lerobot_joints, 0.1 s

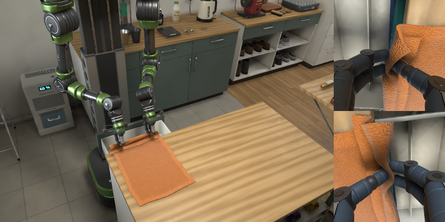R joints -30 -18 114 -22 -62 -145, 377 -89 831, 0 0 -100, -100 1 0, 0, tips 0 -8 142, 12 8 143, -12 10 144. L joints -30 -19 115 -21 -61 -146, 373 92 834, 0 0 -100, 100 -1 0, 1, tips 0 9 142, 12 -8 143, -12 -9 144. Torso joints 683. Base. Camera 1425 -376 1901, -69 37 -62, 46 89 2
{"right_j1.pos": -30.4, "right_j2.pos": -18.3, "right_j3.pos": 114.2, "right_j4.pos": -22.0, "right_j5.pos": -62.0, "right_j6.pos": -144.8, "right_grip.pos": 0, "right_thumb_x.pos": 0.0, "right_thumb_y.pos": -8.3, "right_thumb_z.pos": 141.6, "right_index_x.pos": 11.5, "right_index_y.pos": 7.6, "right_index_z.pos": 143.3, "right_middle_x.pos": -11.5, "right_middle_y.pos": 9.6, "right_middle_z.pos": 144.0, "left_j1.pos": -30.2, "left_j2.pos": -19.2, "left_j3.pos": 115.3, "left_j4.pos": -21.4, "left_j5.pos": -61.5, "left_j6.pos": -146.0, "left_grip.pos": 1, "left_thumb_x.pos": 0.0, "left_thumb_y.pos": 9.3, "left_thumb_z.pos": 142.0, "left_index_x.pos": 11.5, "left_index_y.pos": -8.4, "left_index_z.pos": 143.3, "left_middle_x.pos": -11.5, "left_middle_y.pos": -9.2, "left_middle_z.pos": 143.7, "t1.pos": 682.7, "forward.pos": 0.0, "left.pos": 0.0, "turn_left.pos": 0.0}

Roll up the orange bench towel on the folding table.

{"right_j1.pos": -30.2, "right_j2.pos": -18.2, "right_j3.pos": 114.1, "right_j4.pos": -21.9, "right_j5.pos": -61.8, "right_j6.pos": -145.0, "right_grip.pos": 0, "right_thumb_x.pos": 0.0, "right_thumb_y.pos": 14.7, "right_thumb_z.pos": 127.7, "right_index_x.pos": 11.5, "right_index_y.pos": -9.2, "right_index_z.pos": 134.7, "right_middle_x.pos": -11.5, "right_middle_y.pos": -9.0, "right_middle_z.pos": 134.6, "left_j1.pos": -30.2, "left_j2.pos": -18.9, "left_j3.pos": 114.9, "left_j4.pos": -21.4, "left_j5.pos": -61.4, "left_j6.pos": -146.0, "left_grip.pos": 0, "left_thumb_x.pos": 0.0, "left_thumb_y.pos": -14.2, "left_thumb_z.pos": 128.5, "left_index_x.pos": 11.5, "left_index_y.pos": 8.6, "left_index_z.pos": 135.3, "left_middle_x.pos": -11.5, "left_middle_y.pos": 9.2, "left_middle_z.pos": 134.8, "t1.pos": 682.7, "forward.pos": -0.6, "left.pos": 0.2, "turn_left.pos": 0.0}
